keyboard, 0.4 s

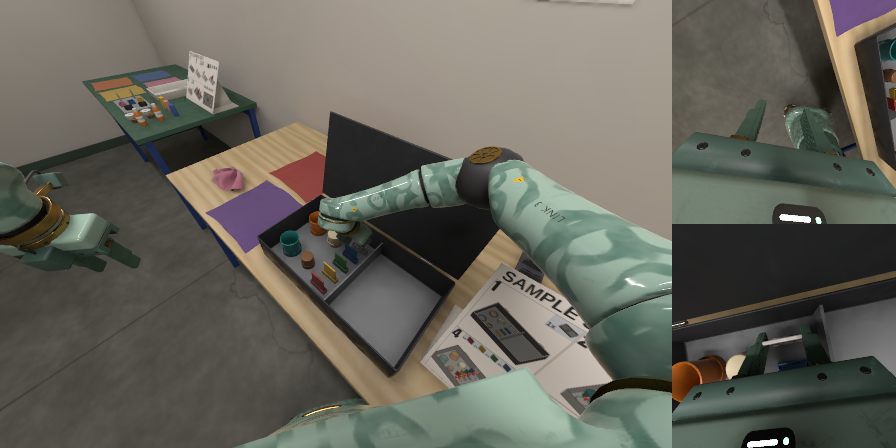R 78 538 434, 37 85 38, 72 -1 -69, 44. L -406 354 222, -2 99 17, 99 0 13, 50. Base. Head -12 48. Camera 614, 0 74 67, 100 0 0

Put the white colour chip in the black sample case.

R> f9 x6
